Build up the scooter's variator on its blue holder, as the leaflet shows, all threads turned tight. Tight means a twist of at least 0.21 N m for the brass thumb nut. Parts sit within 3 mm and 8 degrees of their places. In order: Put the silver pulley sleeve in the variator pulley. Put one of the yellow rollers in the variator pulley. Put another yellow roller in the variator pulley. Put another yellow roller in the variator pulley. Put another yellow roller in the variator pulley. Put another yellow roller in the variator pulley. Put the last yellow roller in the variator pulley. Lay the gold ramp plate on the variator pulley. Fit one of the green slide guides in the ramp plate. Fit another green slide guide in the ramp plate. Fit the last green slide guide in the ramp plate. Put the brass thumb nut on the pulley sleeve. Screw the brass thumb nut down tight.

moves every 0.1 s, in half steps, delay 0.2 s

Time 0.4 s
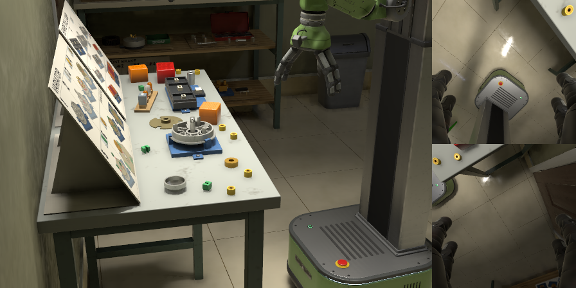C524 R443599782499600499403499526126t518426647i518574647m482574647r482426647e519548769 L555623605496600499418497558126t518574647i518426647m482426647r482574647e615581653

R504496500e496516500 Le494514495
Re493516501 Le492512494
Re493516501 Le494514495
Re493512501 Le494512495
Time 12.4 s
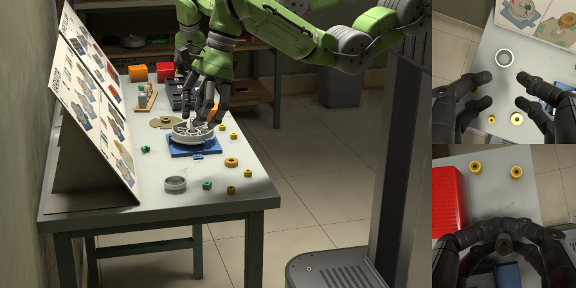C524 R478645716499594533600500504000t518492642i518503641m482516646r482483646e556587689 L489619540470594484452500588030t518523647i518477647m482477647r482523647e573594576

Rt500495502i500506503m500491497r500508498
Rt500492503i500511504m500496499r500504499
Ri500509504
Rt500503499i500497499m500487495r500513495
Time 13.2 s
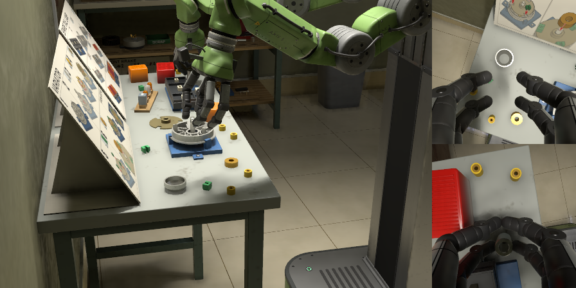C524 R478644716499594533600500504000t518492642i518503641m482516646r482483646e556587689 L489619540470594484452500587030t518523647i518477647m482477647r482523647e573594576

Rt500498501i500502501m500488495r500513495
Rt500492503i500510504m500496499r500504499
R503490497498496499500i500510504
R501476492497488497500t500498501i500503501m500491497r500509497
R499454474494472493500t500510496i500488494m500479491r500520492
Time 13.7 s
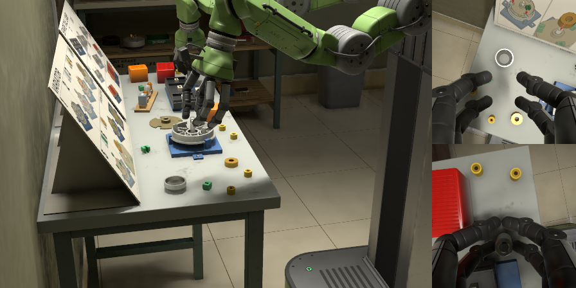C524 R478644716499594533600500504004t518487644i518508643m482517646r482482646e556586689 L489619540470594484452500587030t518523647i518477647m482477647r482523647e573594576

R498434450490452488500t500519491i500474486m500468483r500532484
R499426425487438484500t500518490i500475485m500465480r500535481e496468488
R499432406485430484500t500511494i500485491m500470484r500530484e492478482
R499444389484426485500t500504498i500495497m500479491r500521491e491488478
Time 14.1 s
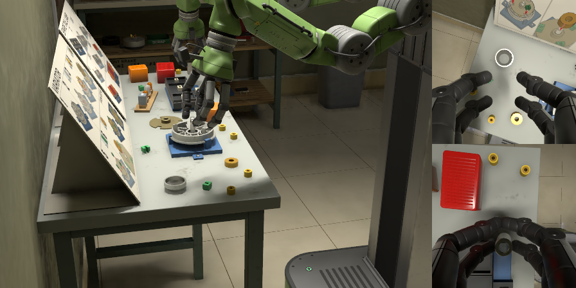C524 R477634709497596527596495529000t518492642i518502641m482516646r482483646e556582688 L489619540470594484452500587030t518523647i518477647m482477647r482523647e573594576

R499456378485426488500t500497501i500504502m500489496r500511496e490488475
R501466372485426490500t500492503i500511505m500496499r500504499e489490472
R504474371484424492500t500492503i500510504e492492471
R505482367485424494500t500498501i500502501m500491497r500509497
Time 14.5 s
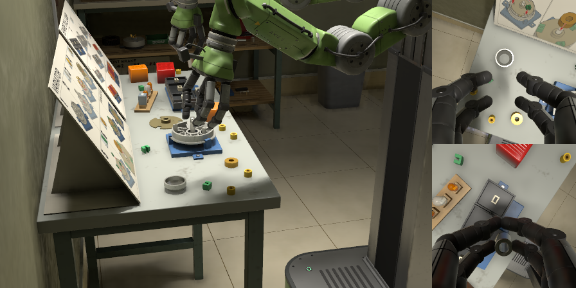C524 R477624685495599516568492573000t518490643i518505642m482516646r482482646e555579684 L489619540470594484452500587030t518523647i518477647m482477647r482523647e573594576

R507486368485424499500t500510496i500486493m500479491r500521491
R510492367485424501500t500520490i500474485m500468483r500533483
R510494365486424503500t500519490i500475485m500465480r500535481
R510498365487424506500t500511494i500485492m500470484r500530485
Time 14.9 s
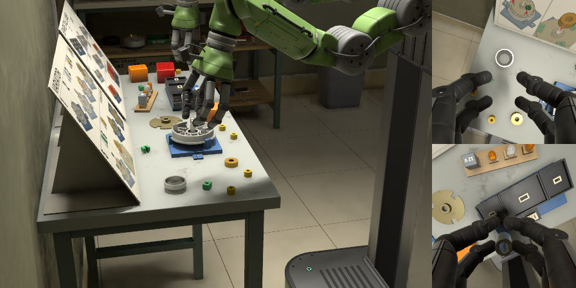C524 R477620658493600503521498598000t518491643i518504641m482516646r482482646e554577678 L489619540470594484452500587030t518523647i518477647m482477647r482523647e573594576

R513498364486424508500t500504498i500495498m500479491r500521491
R514502366486426510500t500497501i500504502m500489496r500511496
R516502367487424512500t500492503i500511505m500496499r500504499
R517504370488424515500r500504499
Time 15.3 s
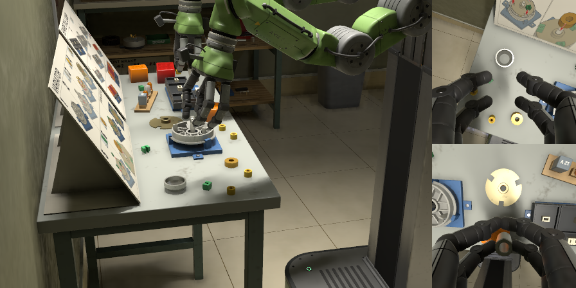C524 R479620630491599491468506594000t518491642i518503641m482516646r482483646e552577670 L489619540470594484452500587030t518523647i518477647m482477647r482523647e573594576

R519504370487426517500t500498501i500503501m500491497r500509497
R520508375487430518500t500510496i500487493m500479491r500521491
R518510385488434519500t500519491i500474485m500467483r500532484
R514512411490448515500t500518491i500476486m500466481r500534482
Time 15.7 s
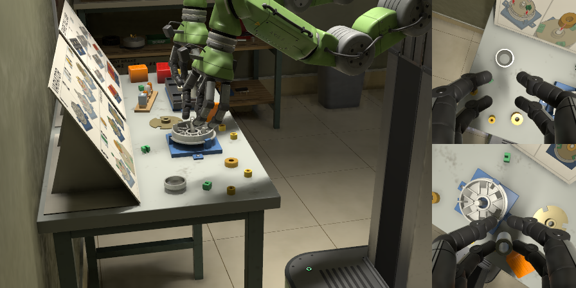C524 R482621603489597479424506565009t518485645i518511644m482517647r482482646e550577661 L489619540470594484452500587030t518523647i518477647m482477647r482523647e573594576

R510510446492468510500t500510494i500486492m500470484r500530485
R507506475495484507500t500503498i500496498m500479491r500520491
Rt500496501i500505502m500489496r500511496
Rt500492503i500512505m500496499r500504499
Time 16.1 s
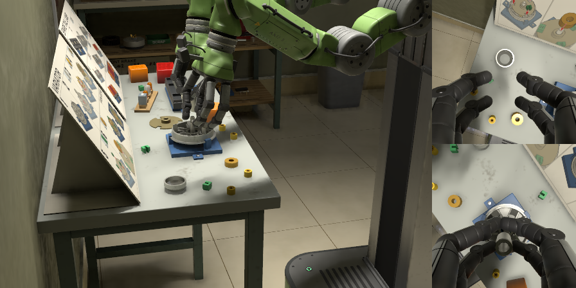C524 R484624586489595471407501538000t518492642i518502640m482516646r482483646e549577654 L489619539470594484452500587030t518523647i518477647m482477647r482523647e573594576

hold
Rt500503499i500497499m500485494r500515494
Rt500516493i500479489m500472486r500528487
Rt500522488i500470481m500463478r500537479
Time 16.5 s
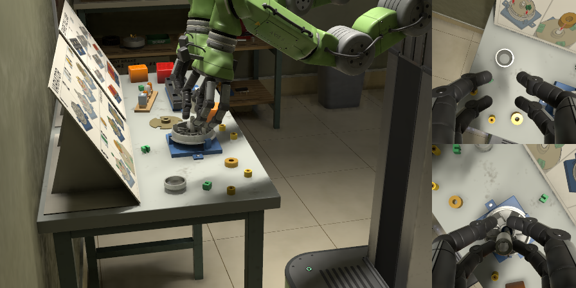C524 R484624586488595470407500536012t518484645i518512645m482517647r482482646e550578654 L489619540470594484452500588030t518523647i518477647m482477647r482523647e573594576

R500500504t500515492i500479487m500465480r500535481
Rt500508496i500488494m500472486r500527487
Rt500501500i500498500m500482493r500518493
Rt500494502i500507503m500491497r500508497
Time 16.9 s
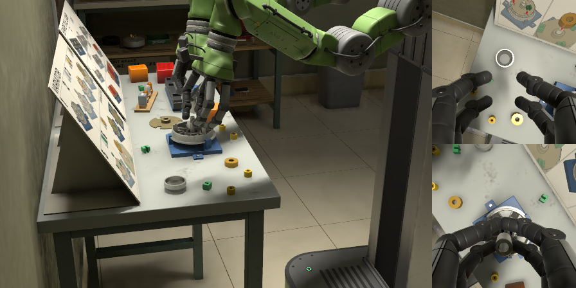C524 R484624586488595470407500536000t518492642i518502640m482516646r482483646e550578654 L489619540470594484452500587030t518523647i518477647m482477647r482523647e573594576

Rt500491503i500511504m500496499r500504499
hold
R496502499503500499500t500504498i500495498m500485494r500515494
R491506496503500497500t500516493i500479489m500472486r500528487
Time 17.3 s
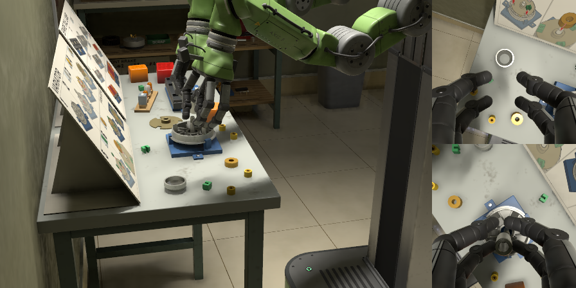C524 R484624586488595470407500536009t518485644i518510644m482517647r482482646e550578654 L489619540470594484452500587030t518523647i518477647m482477647r482523647e573594576

R490506498t500523488i500470481m500463478r500537479
R497506501t500516492i500478487m500464479
R501508503t500509496i500487494m500471486r500529486
R503510503t500502499i500497499m500480492r500519492
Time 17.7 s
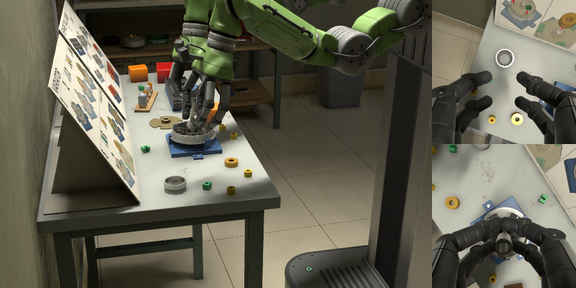C524 R482626585490595471407501536000t518492642i518502640m482516646r482483646e547577653 L489619540470594484452500587030t518523647i518477647m482477647r482523647e573594576

R503516503t500495502i500506503m500490497r500509497
R503522503t500491503i500511504m500496499r500504499
R501532503i500510504r500504499
R501536503t500503499i500496499m500485494r500515495
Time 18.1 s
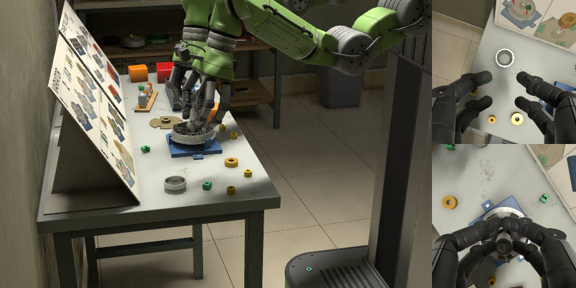C524 R482629585489595471407501536000t518489643i518505642m482517647r482482646e548578653 L489619540470594484452500588030t518523647i518477647m482477647r482523647e573594576

R501540503t500516493i500480489m500472486r500527487
R501538503t500523488i500470481m500463478r500537479
R503532503t500515492i500479486m500465480r500535480
R503522503t500508496i500488494m500473487r500528487
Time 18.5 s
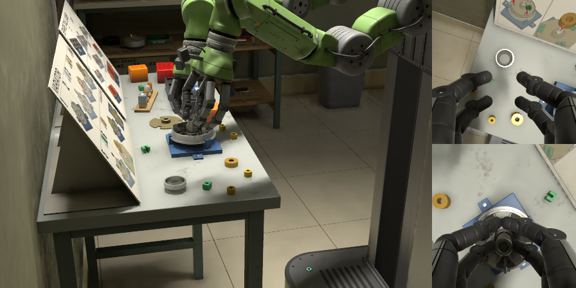C524 R482637585490595471407501536000t518492642i518503641m482516646r482483646e548581653 L489619540470594484452500587030t518523647i518477647m482477647r482523647e573594576

R502514501t500501500i500498500m500482493r500518493
R502510501t500494502i500507503m500492497r500508497
Rt500491503i500511505m500496499r500504499
Ri500510504
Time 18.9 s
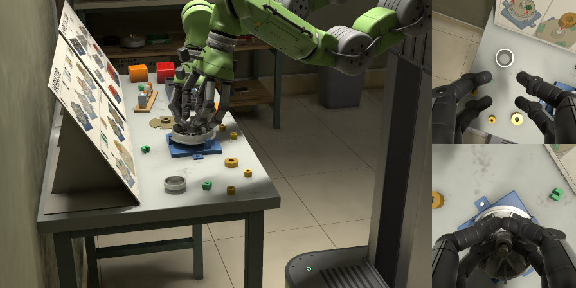C524 R482642585489595471407501536000t518491643i518503641m482516646r482483646e548583653 L489619540470594484452500587030t518523647i518477647m482477647r482523647e573594576

Rt500504498i500495498m500485494r500516494
R501500503t500517492i500478488m500472486r500529486
Rt500523489i500470481m500463479r500537479
Rt500516492i500478486m500464479
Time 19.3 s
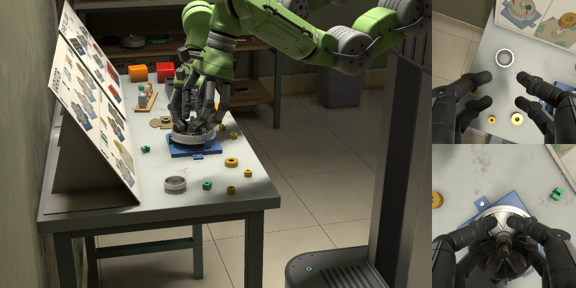C524 R482642585489595471407501536005t518488643i518508643m482516646r482482646e548583653 L489619540470594484452500588030t518523647i518477647m482477647r482523647e573594576

Rt500510495i500484491m500469484r500531484
Rt500503498i500493496m500477489r500523489
Rt500490502i500511503m500494497r500507497
Rt500481504i500523506m500507500r500495500
Ri500523506m500509501r500493501
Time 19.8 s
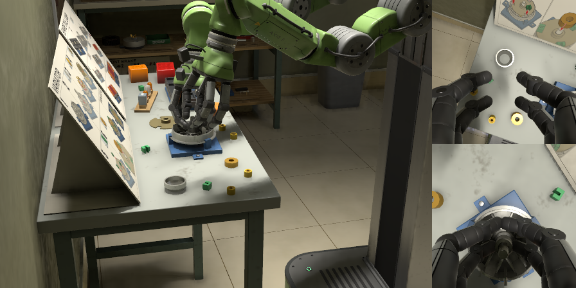C524 R482642585489595471407501536000t518491642i518503641m482516646r482483646e548583653 L489619540470594484452500587030t518523647i518477647m482477647r482523647e573594576

Rm500509501r500493501
Rt500498501i500506501m500505501r500496501
Ri500501500m500501500r500499500
Rm500499500
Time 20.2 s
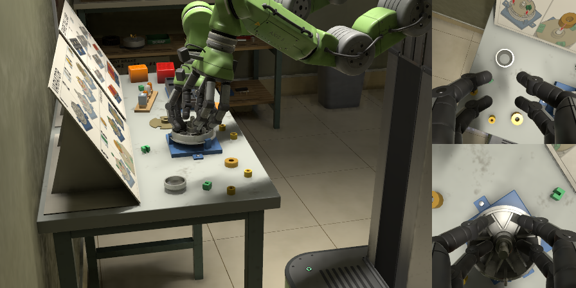C524 R482642585489595471407501536036t518474646i518525647m482524646r482476647e548583653 L489619540470594484452500587030t518523647i518477647m482477647r482523647e573594576

Rt500501500i500499500
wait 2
R501488503i500499500
R501478503t500501500i500499500
R499464504
R493454506502504501500t500502500i500497500m500498500r500502500
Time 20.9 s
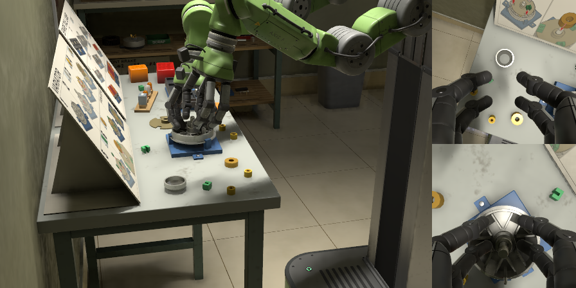C524 R482641585489595471407500536034t518475646i518525647m482524646r482476647e548583653 L489619540470594484452500588030t518523647i518477647m482477647r482523647e573594576

R473450522506514502500t500502500i500495499m500495499r500505499
R453456540509524504500t500509497i500485495m500485495r500515495
R438466568511534506500t500501500i500497500m500497500r500503500
R436478591512540509500t500507498i500490497m500490497r500510497
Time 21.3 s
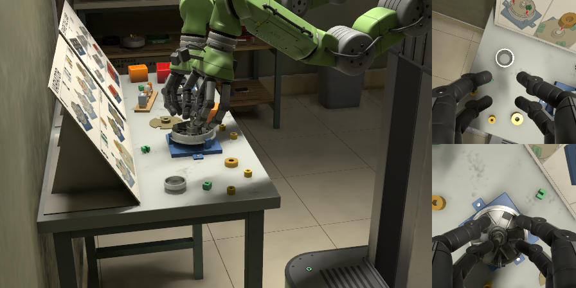C524 R478632588487596474409499542028t518477646i518521646m482521646r482479646e547580653 L489619540470594484452500587030t518523647i518477647m482477647r482523647e573594576

R445490605513542511500t500497502i500507503m500507503r500493503
R458494610512540513500
R469500616510542514500e517516539
R473500622509544516500e520518542
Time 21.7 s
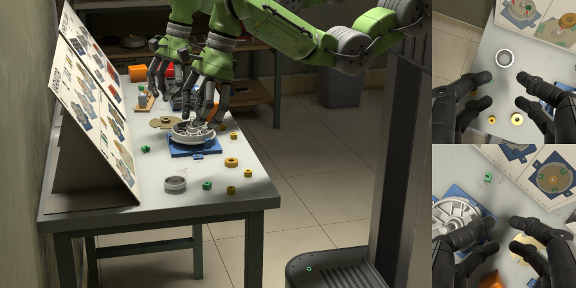C524 R465628606475596487425489565019t518481646i518516645m482516645r482484645e544578657 L489619540470594484452500588030t518523647i518477647m482477647r482523647e573594576

R480504627508544518500t500499500e527524542
R483508628508544518500m500501500e531530542
R490508629507544520500e534532541
R492508628507542522500e538530540
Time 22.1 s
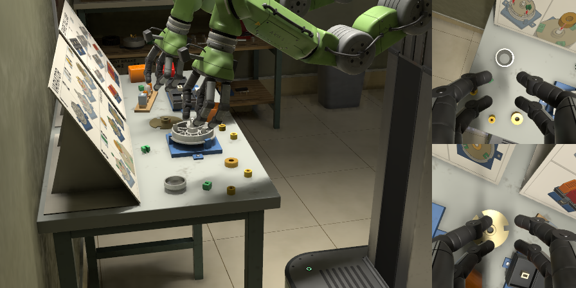C524 R460629632463593501449478583027t518478647i518521647m482521647r482479647e550582666 L489619540470594484452500588030t518523647i518477647m482477647r482523647e573593576

R498508623504540523500
R502508620502538522500
R507510622503538525500
R510512626503540527500
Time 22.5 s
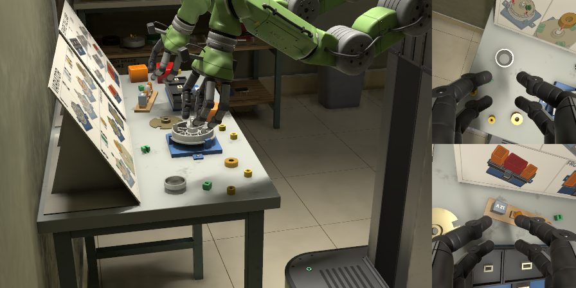C524 R458630658452586516479471593027t518478647i518521647m482522647r482479647e558589675 L489619540470594484452500588030t518523647i518477647m482477647r482523647e573594576

R514512627502540529500
R516512626499538530500
R520512621499534530500
R524512616499534530500
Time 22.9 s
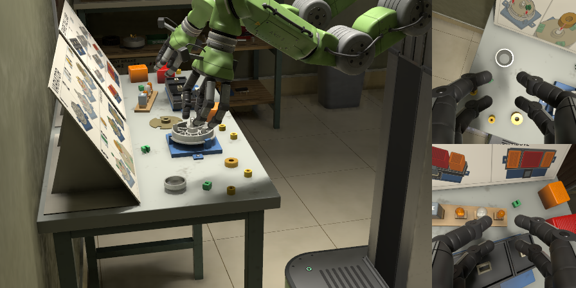C524 R460632684444577531511470595027t518478647i518521647m482522647r482479647e568595682 L489619540470594484452500588030t518523647i518477647m482477647r482523647e573594576

R531514616499532532500
R536514619497532535500
R545516620497532537500
R552516616497530537500
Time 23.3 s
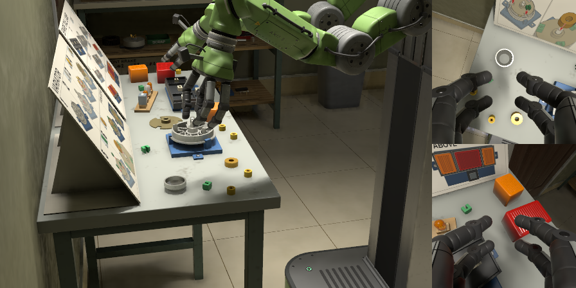C524 R465635708437565544538477589027t518478647i518521647m482522647r482479647e579600686 L489619540470594484452500588030t518523647i518477647m482477647r482523647e573594576

R561514604497528535500
R563512588498524533500
R553510563498518527500
R542508542499512519500
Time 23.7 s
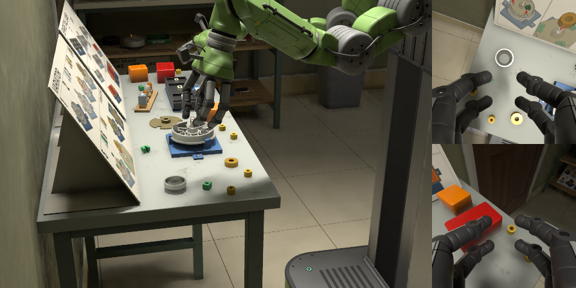C524 R476637731433550555560492580027t518478647i518521647m482522647r482479647e592605686 L489619540470594484452500588030t518523647i518477647m482477647r482523647e572594576

R524504522500506511500
hold
hold
hold
